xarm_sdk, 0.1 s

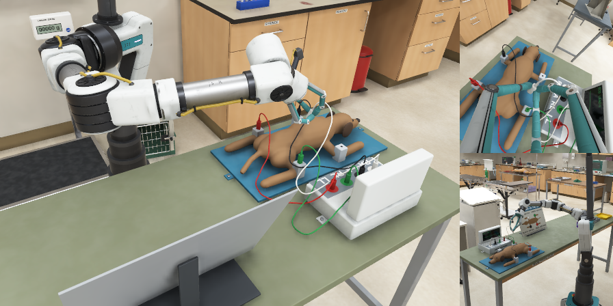R 664 111 209, 17 68 -72, 92 -36 -13, 5, tips 0 -16 198, 2 3 196, -6 3 198. Base. Camera 987 -772 728, -45 67 -59, 82 57 3
arm.set_servo_cartesian([664.4, 111.0, 209.2, -170.0, -43.4, 61.7])
arm.set_gripper_position(24)
arm.move_thumb(0.0, -16.3, 198.0)
arm.move_index(1.7, 3.4, 196.0)
arm.move_middle(-6.0, 2.8, 197.7)
base.move(0.0, 0.0, 0.0)

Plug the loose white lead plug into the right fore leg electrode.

arm.set_servo_cartesian([710.1, 184.2, 196.7, -179.4, -56.7, 70.0])
arm.set_gripper_position(150)
arm.move_thumb(0.0, 11.0, 187.0)
arm.move_index(-21.2, -18.3, 180.2)
arm.move_middle(19.5, -17.3, 182.7)
